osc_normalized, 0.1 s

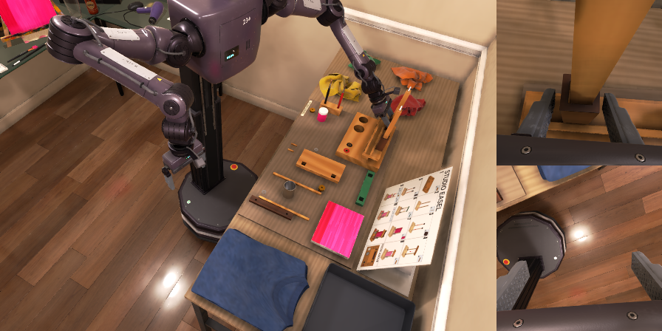R 322 -400 1147, 0 0 -100, 0 -100 0, 110. L 587 551 905, 67 18 -72, 26 -97 0, 50. Base. Camera 865 -723 2000, -41 45 -80, 71 70 3

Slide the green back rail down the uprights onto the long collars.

[0.000, 0.000, 0.000, 0.000, 0.000, 0.000, -1.00, -0.063, -0.004, 0.057, -0.005, 0.007, 0.020, 0.08, 0.000, 0.000, 0.000]
